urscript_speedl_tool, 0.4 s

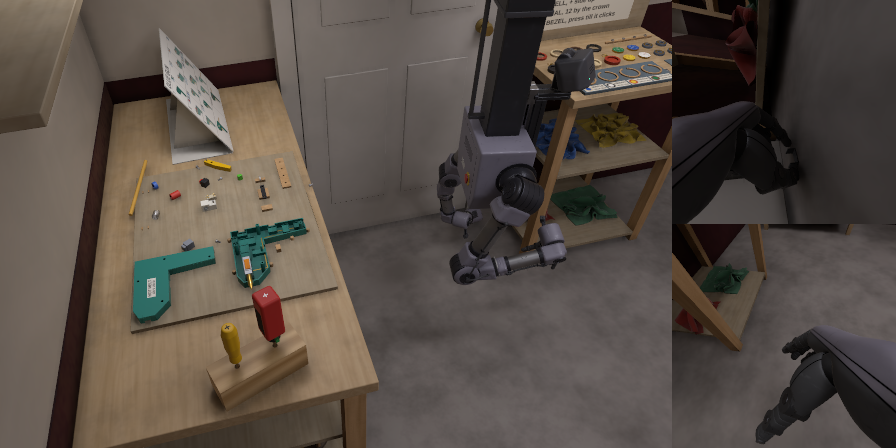R 717 1503 1429, -37 82 43, 92 39 7, 96, tips 15 -12 123, 26 105 124, 5 106 125, -16 106 122, -40 102 103. L 604 1829 1988, -12 69 71, -96 11 -27, 18, tips 15 -23 124, 22 -69 126, 5 -43 75, -11 -40 67, -27 -38 59. Base. Camera 1846, -2 68 73, 100 4 0

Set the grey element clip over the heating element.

speedl(in_tool([0.000, 0.000, 0.000, 0.00, 0.00, 0.00]), a=5) # right
rq_move(0) # right
set_thumb([0.000, 0.000, 0.000]) # right
set_index([0.000, 0.000, 0.000]) # right
set_middle([0.000, 0.000, 0.000]) # right
set_ring([0.000, 0.000, 0.000]) # right
set_little([0.000, 0.000, 0.000]) # right
speedl(in_tool([0.003, 0.000, 0.000, 0.00, 0.00, 0.00]), a=5) # left
rq_move(218) # left
set_thumb([0.000, -0.009, 0.000]) # left
set_index([-0.001, 0.009, 0.000]) # left
set_middle([0.000, 0.000, 0.000]) # left
set_ring([0.000, 0.000, 0.000]) # left
set_little([0.000, 0.000, 0.000]) # left
set_base([0.000, 0.000, 0.000])
